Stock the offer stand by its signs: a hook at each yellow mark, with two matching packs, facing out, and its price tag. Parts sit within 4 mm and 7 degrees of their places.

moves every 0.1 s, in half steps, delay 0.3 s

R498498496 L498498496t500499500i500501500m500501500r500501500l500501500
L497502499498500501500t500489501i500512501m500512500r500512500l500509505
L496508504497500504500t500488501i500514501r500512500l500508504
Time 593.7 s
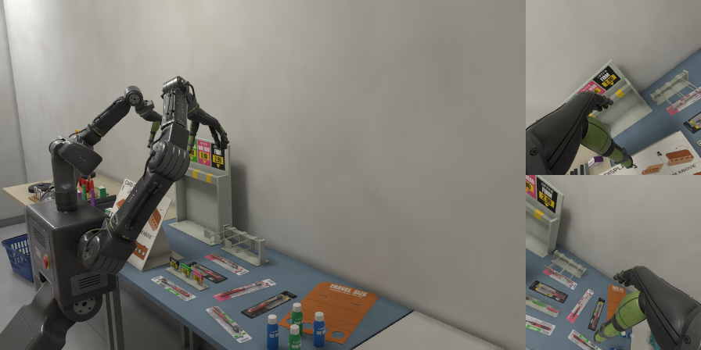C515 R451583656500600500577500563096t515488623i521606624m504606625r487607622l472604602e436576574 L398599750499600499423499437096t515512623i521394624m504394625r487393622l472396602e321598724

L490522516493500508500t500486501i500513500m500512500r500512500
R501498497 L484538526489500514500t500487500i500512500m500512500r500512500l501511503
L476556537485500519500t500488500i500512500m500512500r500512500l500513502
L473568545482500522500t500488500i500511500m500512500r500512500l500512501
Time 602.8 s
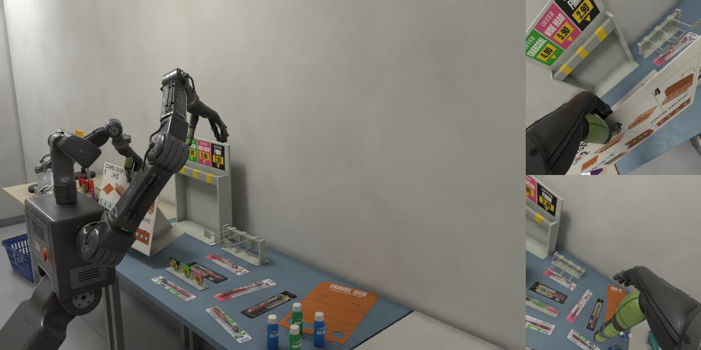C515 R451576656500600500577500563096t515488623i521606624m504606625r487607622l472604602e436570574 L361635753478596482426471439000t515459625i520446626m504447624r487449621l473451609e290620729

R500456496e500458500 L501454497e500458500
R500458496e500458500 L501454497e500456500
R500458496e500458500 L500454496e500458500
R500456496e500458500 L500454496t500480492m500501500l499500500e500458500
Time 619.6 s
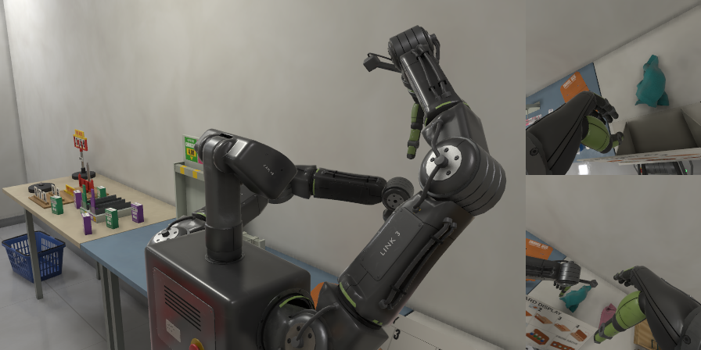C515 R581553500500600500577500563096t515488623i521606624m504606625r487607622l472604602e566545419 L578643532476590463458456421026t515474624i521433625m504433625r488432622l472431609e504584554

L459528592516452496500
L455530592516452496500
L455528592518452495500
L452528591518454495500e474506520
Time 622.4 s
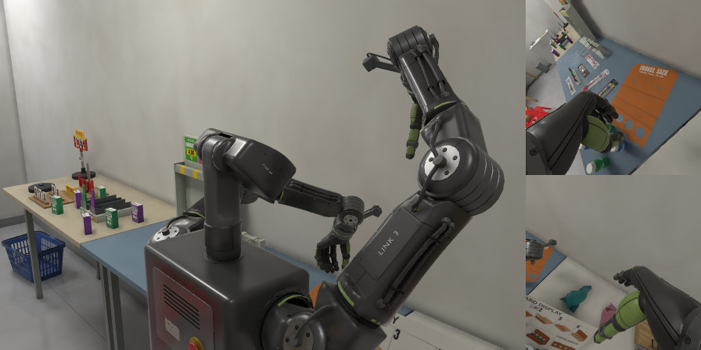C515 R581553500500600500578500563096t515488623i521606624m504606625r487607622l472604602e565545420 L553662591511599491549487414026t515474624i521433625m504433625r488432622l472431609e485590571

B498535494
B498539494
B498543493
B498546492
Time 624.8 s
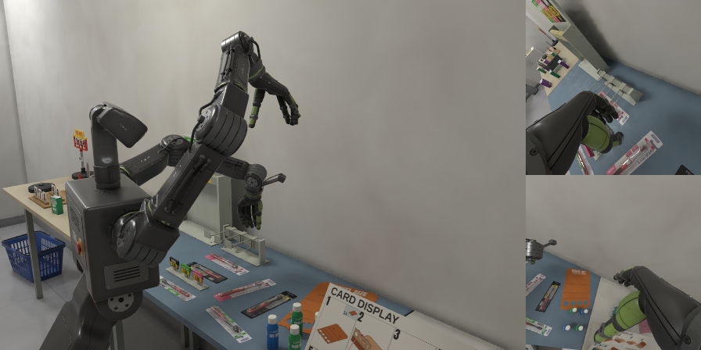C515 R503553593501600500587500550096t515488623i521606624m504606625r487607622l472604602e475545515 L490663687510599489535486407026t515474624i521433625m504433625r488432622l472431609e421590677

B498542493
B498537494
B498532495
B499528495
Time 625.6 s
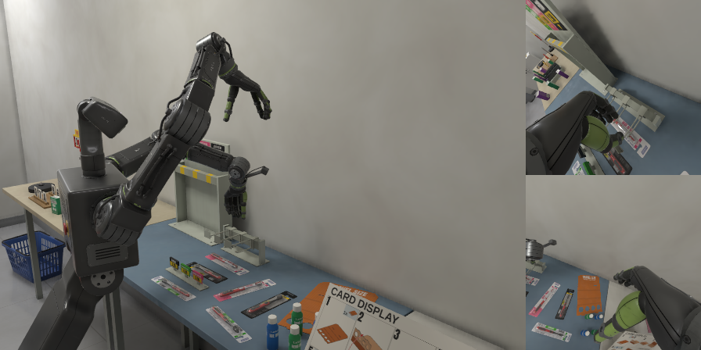C515 R485553619501600500589500546096t515488623i521606624m504606625r487607622l472604602e454545542 L476663713510599489531486406026t515474624i521433625m504433625r488432622l472431609e407590707

hold
hold
L499498498t500499500i500501500m500501500r500501500l500501500
L494502505502496499500t500497500r500503500l500503500
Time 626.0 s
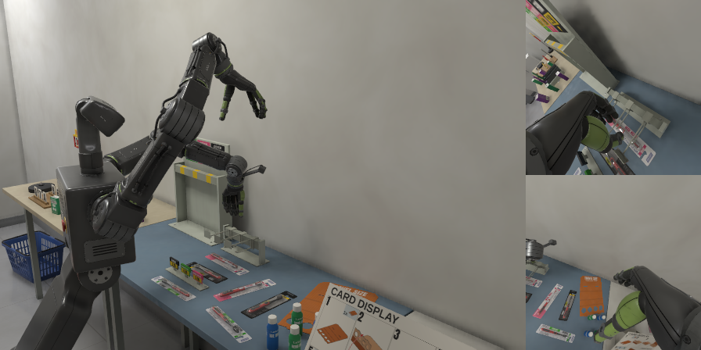C515 R482553624500600500589500545096t515488623i521606624m504606625r487607622l472604602e450545547 L474663718510599488530486406026t515474624i521433625m504433625r488432622l472431609e404590712

L485510519504492498500t501491498i500505499m500502499
L474522538508484498500t500497500i500502500m500501500
L467534555513476495500t501491498i500505499m500503500
L458544568517470494500t500499500i500501500m500500501
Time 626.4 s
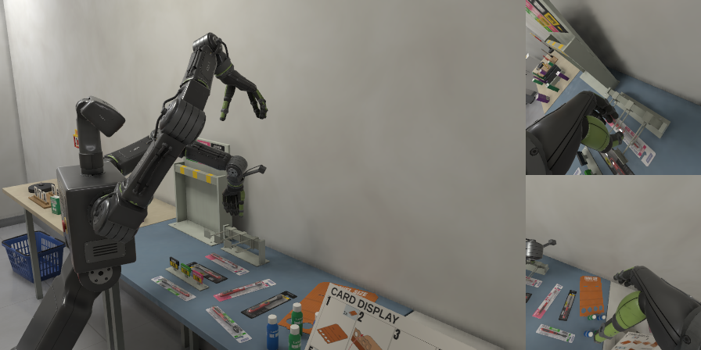C515 R483553623500600500589500545096t515488623i521606624m504606625r487607622l472604602e450545547 L474663718510599489531487406024t515473624i521433625m504434625r488433622l472432609e404590712

L450550574519468493500t501492498i500504499m500502499e477540525
L453548566518470491500t499506502i500498501m499500500e475548526
L458544555516474492500e480550522
L472530537510482493500m500499501
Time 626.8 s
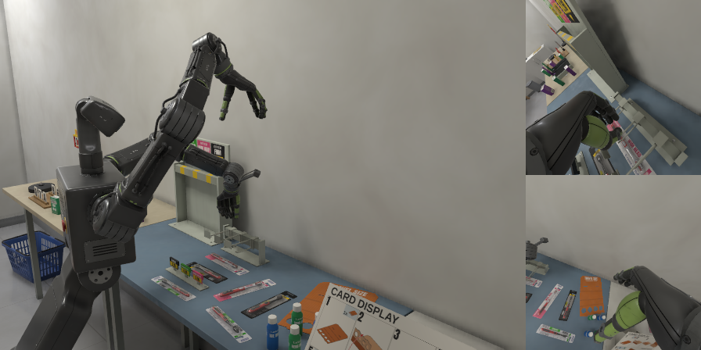C515 R482553624500600500589500545096t515488623i521606624m504606625r487607622l472604602e450545547 L467670730513599500546494411013t516465623i521438625m504436625r488435621l472433609e401594716

L481520521504490496500t500503500
L492506506504496498500
L497500499502498499500
hold
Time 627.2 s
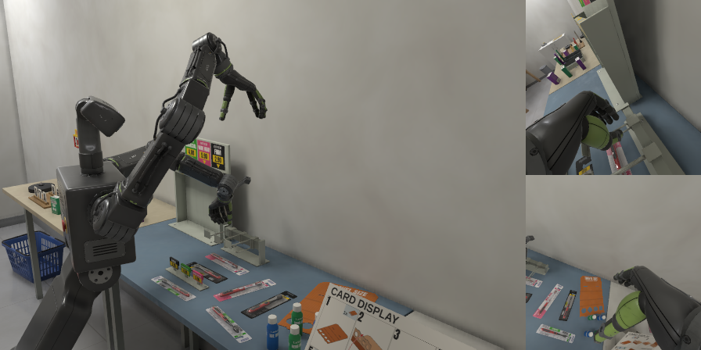C515 R482553624500600500589500545096t515488623i521606624m504606625r487607622l472604602e450545547 L459680743518597514562500421019t515470625i521436625m504436625r488435621l472433609e396603721

hold
L496504497
L496512497
L496524497
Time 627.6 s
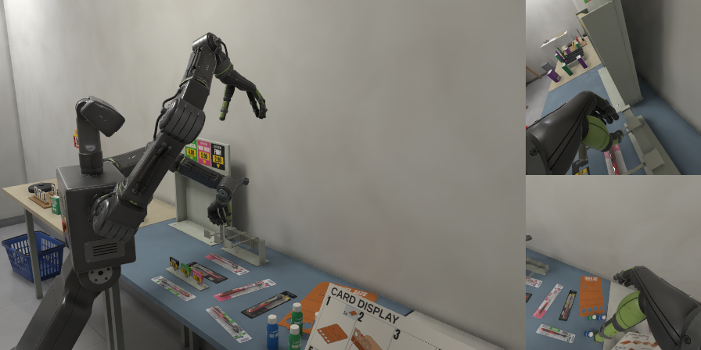C515 R482553624500600500589500545096t515488623i521606624m504606625r487607622l472604602e450545547 L458681744518597516563500423020t515471624i521436626m504435626r488435621l472433609e396604721

L496532497498500501500
L496534497
L496530497
L496522497
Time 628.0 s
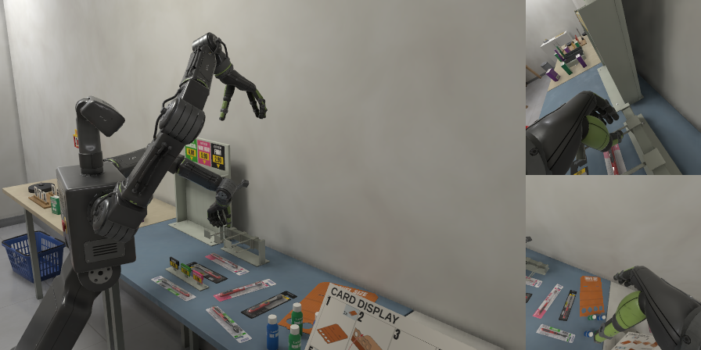C515 R482553624500600500589500545096t515488623i521606624m504606625r487607622l472604602e450545547 L458684744519597515563500423020t515471624i521436626m504435626r488435621l472433609e396605721

L499514498
L499506498
hold
hold
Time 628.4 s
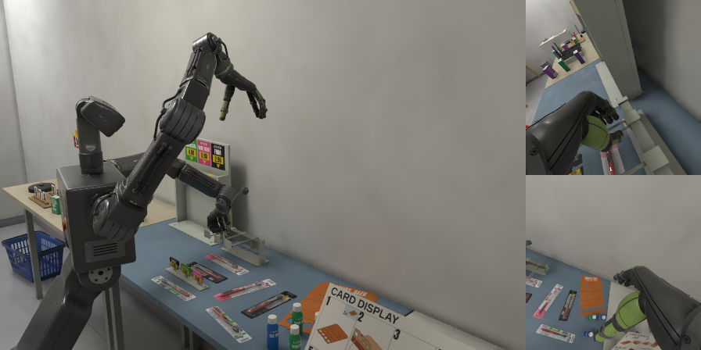C515 R483553624500600500589500545096t515488623i521606624m504606625r487607622l472604602e450545547 L457691744518597515564500423020t515471624i521436626m504435626r488435621l472433609e397610720

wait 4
Lt500495500i500506500m500506500r500505500l500505500
hold
Lt500495500i500506500m500506500r500505500l500505500
Lt500496500i500506500m500506500r500505500l500504500
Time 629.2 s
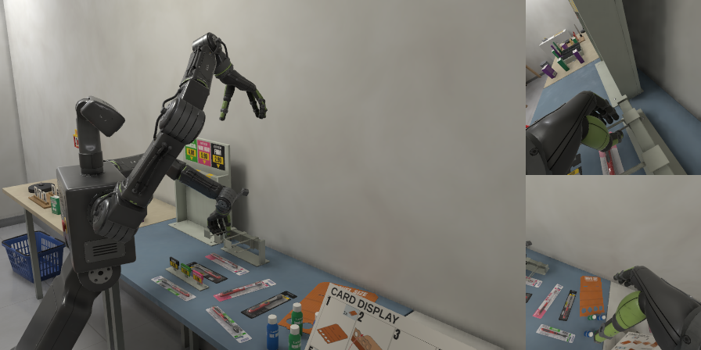C515 R482553624500600500589500545096t515488623i521606624m504606625r487607622l472604602e450545547 L457693744518597515563500423020t515471624i521436626m504435626r488435621l472434609e397610720

Lt500496500i500506500m500506500r500505500l500504500
Lt500496500i500507499m500506499r500505500l500504500
Lt500496500m500505499r500505500l500504500
Lt500496500i500502500m500503500r500505500l500504500
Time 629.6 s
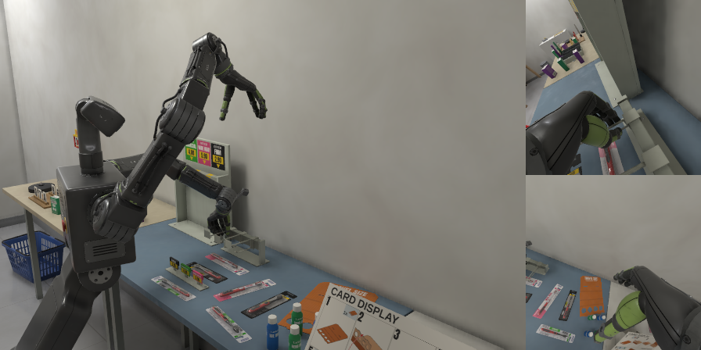C515 R482553624500600500589500545096t515488623i521606624m504606625r487607622l472604602e450545547 L457693744518597515563500423007t515465624i521443626m504443626r488441622l472439609e397610720

Lt500495500r500503500l500504500
Lt500497499i500502499r500505500l500506500
Lt501495498i500504498m500501499
hold
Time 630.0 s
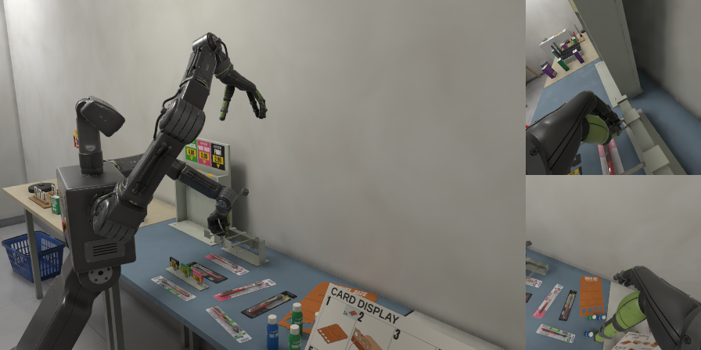C515 R482553624500600500589500545096t515488623i521606624m504606625r487607622l472604602e450545547 L457693744518597515563500423000t515461625i521448626m504449625r487448622l472445609e397610720

Lt500494498i500505499m500502499
L499492498t500496499
L499484498m500501500
L497472499t500495499
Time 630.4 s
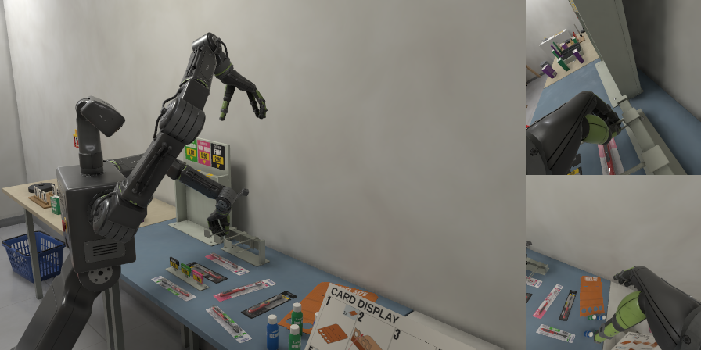C515 R482553624500600500589500545096t515488623i521606624m504606625r487607622l472604602e450545547 L457693744518597515563500423000t515459624i521449625m504450625r487453622l472450609e397610720

L496460497t501494498i499503499
L496452497e496472502
L495448498498500501500
L479442502492502506500t501493498i500504499m500501500
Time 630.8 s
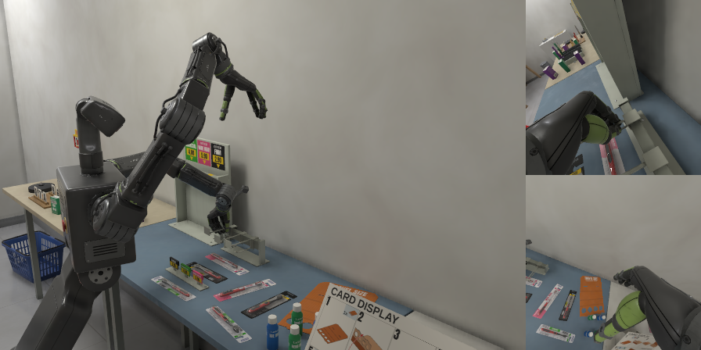C515 R483553624500600500589500545096t515488623i521606624m504606625r487607622l472604602e450545547 L457689744518597515563500423000t515460625i522450626m504451625r487453622l472450609e397609721

L459440507485504510500
L435442522482502513500
L417450535481500516500
L411456550486498516500i499505498e432478521
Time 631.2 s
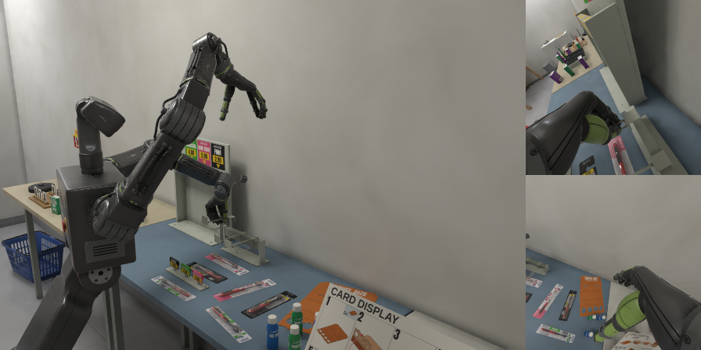C515 R483553624500600500589500545096t515488623i521606624m504606625r487607622l472604602e450545547 L455679744516598512563499422000t515460624i521449626m504451625r487453622l472450609e393602722

L412460560488496513500e435482517
L419458566493496508500e436488515
L424456572496496504500e438490511
L428454575499494503500
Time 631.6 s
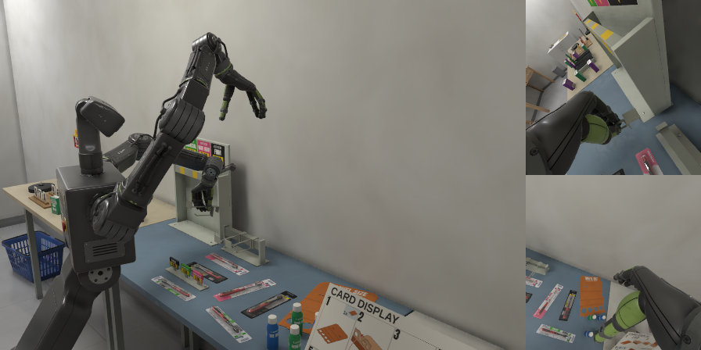C515 R482553624500600500589500545096t515488623i521606624m504606625r487607622l472604602e450545547 L436667753505600498563496423000t515459624i521449626m504451625r487453622l472450609e379597728

L430452574502494499500
L431450575503494496500
L430450574503494496500
L430450574504494496500
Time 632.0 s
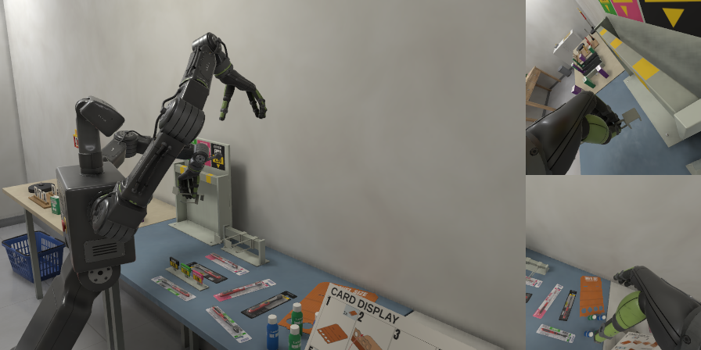C515 R482553624500600500589500545096t515488623i521606624m504606625r487607622l472604602e451545547 L420658769502600495566495425000t515459624i521449626m504451625r487453622l472450609e365595730

L429450572506496495500e462496499
L431446573508496494500e464494496
L434446574510498493500e471496497
L443450574513502491500
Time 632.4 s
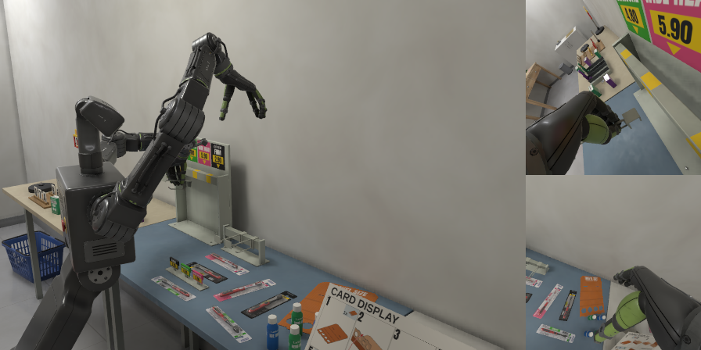C515 R482553624500600500589500545096t515488623i521606624m504606625r487607622l472604602e451545547 L405648786506600497569494428000t515459624i521449626m504451625r487453622l472450609e353595731

L458454577519506488500
L482466570518508491500
L507480557515510495500
L521492541510508497500
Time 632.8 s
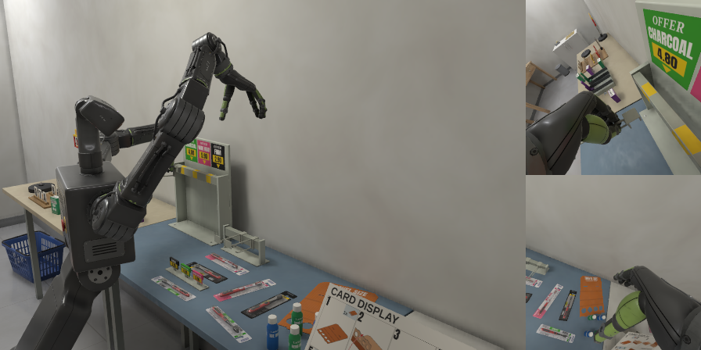C515 R482553624500600500589500545096t515488623i521606624m504606625r487607622l472604602e451545547 L392637804513599505569495427000t515459624i521449626m504451625r487453622l472450609e346594730

L522500522
L515500508
L506498499502500499500
hold
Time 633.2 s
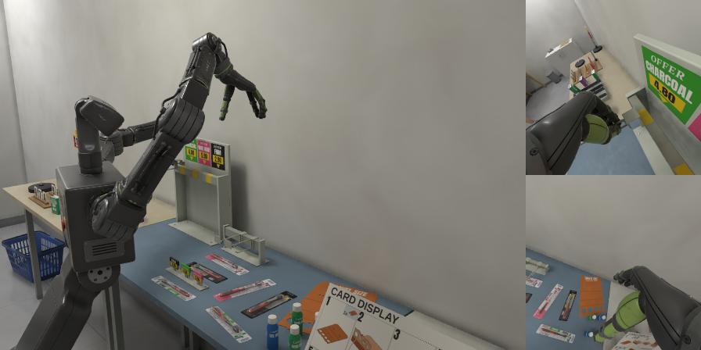C515 R482553624500600500589500545096t515488623i521606624m504606625r487607622l472604602e451545547 L393634816517598512564498423000t515459624i521449626m504451625r487453622l472450609e350594731

L498496496502500499500
hold
L501496497
L504498500
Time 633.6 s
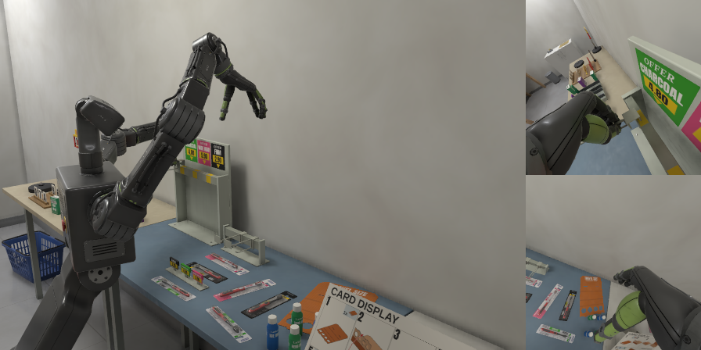C515 R482553624500600500589500545096t515488623i521606624m504606625r487607622l472604602e451545547 L394635817517598512564498423000t515459624i521449626m504451625r487453622l472450609e353594731

L508500503500500496500
L512502505501502493500
L511502508501502493500
L509500504500502496500
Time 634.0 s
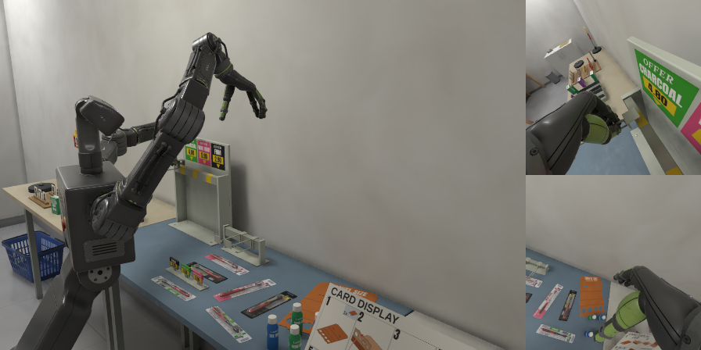C515 R482553624500600500589500545096t515488623i521606624m504606625r487607622l472604602e451545547 L395635817518598513564498423000t515459624i521449626m504451625r487453622l472450609e354594731

L504500500
L501502497
L499506498
L498514496
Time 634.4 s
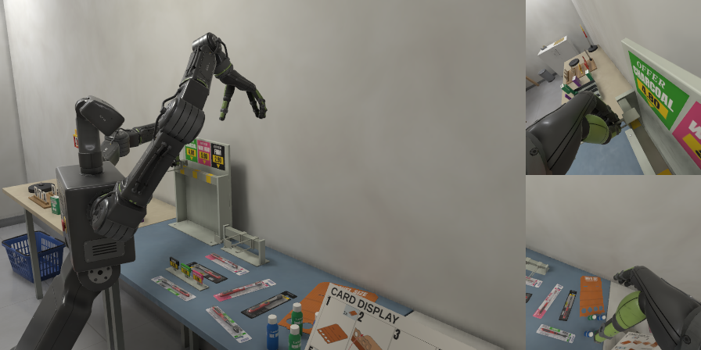C515 R482553624500600500589500545096t515488623i521606624m504606625r487607622l472604602e451545547 L398636819522597512563496422000t515459624i521449626m504451625r487453622l472450609e357594731

L498518496
L498520496
L498518496
L497510495
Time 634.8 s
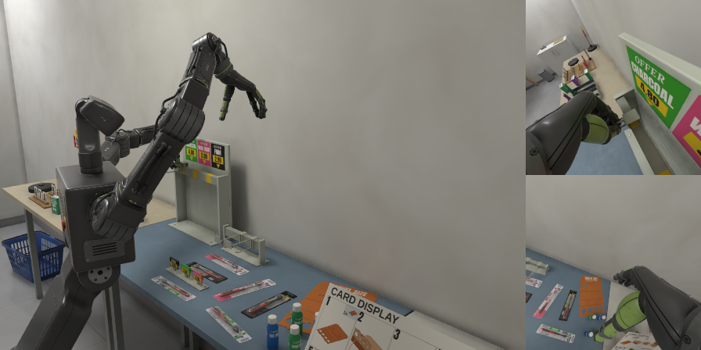C515 R482553624500600500589500545096t515488623i521606624m504606625r487607622l472604602e451545547 L398639820522597512563496422000t515459624i521449626m504451625r487453622l472450609e357595731

L497504495
hold
hold
hold
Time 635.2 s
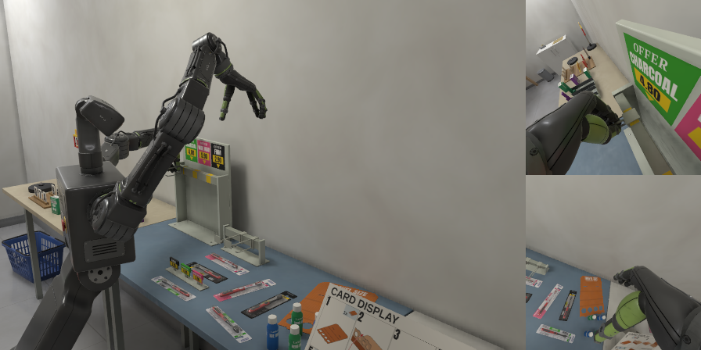C515 R482553624500600500589500545096t515488623i521606624m504606625r487607622l472604602e451545547 L397643819522597512563496422000t515459624i521449626m504451625r487453622l472450609e356597731

hold
hold
hold
L499496494
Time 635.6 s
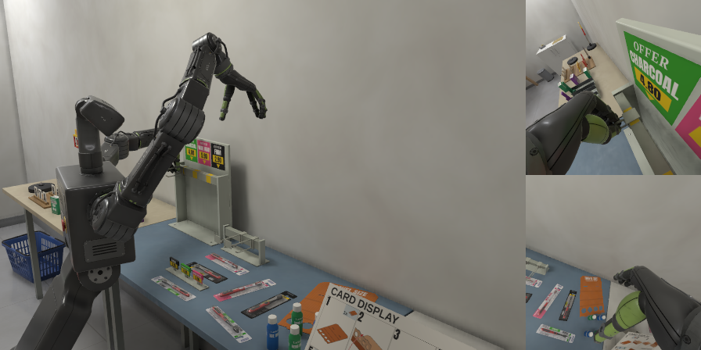C515 R482553624500600500589500545096t515488623i521606624m504606625r487607622l472604602e451545547 L397643819522597512563496422000t515459624i521449626m504451625r487453622l472450609e356597731

hold
hold
hold
Lt500497499i500502499m500498500r500496500l500496500
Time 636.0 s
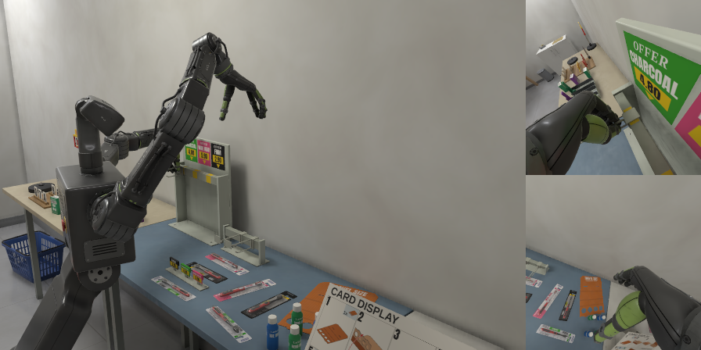C515 R482553624500600500589500545096t515488623i521606624m504606625r487607622l472604602e451545547 L397643819522597512563496422000t515459624i521449626m504451625r487453622l472450609e355597731

Lt500501500i500499500m500497500r500495500
Lt500512500i500488500m500490500r500486500l500487501
Li500488500m500486500l500487500
Lt500509500i500489500
Lr500494500l500494500
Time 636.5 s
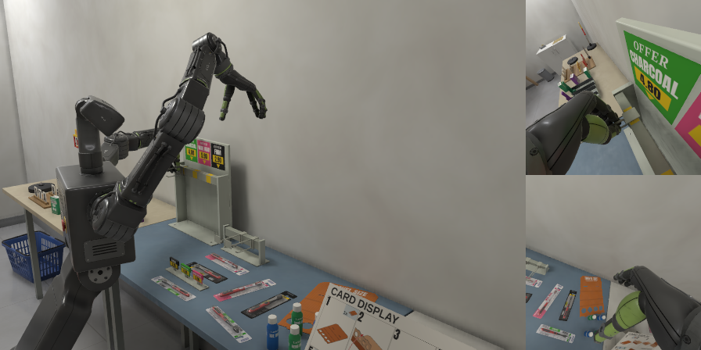C515 R482553624500600500589500545096t515488623i521606624m504606625r487607622l472604602e451545547 L397643819522597512563496422000t515460624i521448626m504449625r487448622l472447609e355597731

hold
Lr500498500
hold
hold
